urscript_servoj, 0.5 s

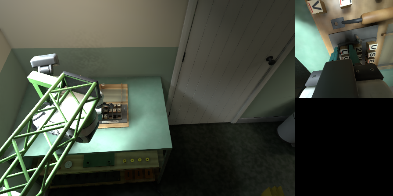R joints -89 61 102 122 -59 -96 -146, 624 110 55, 0 0 -100, 93 38 0, 33. Torso joints 499. Base. Camera -30 -364 1266, 59 14 -79, 31 -95 6
servoj([-1.5615, 1.0645, 1.7754, 2.1330, -1.0373, -1.6834, -2.5535])
rq_move(166)
set_torso([0.499])
set_base([0.000, 0.000, 0.0000])

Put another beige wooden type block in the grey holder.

servoj([-1.5544, 1.2242, 1.7686, 2.1609, -1.1709, -1.6086, -2.0515])
set_base([0.000, 0.000, 0.0004])
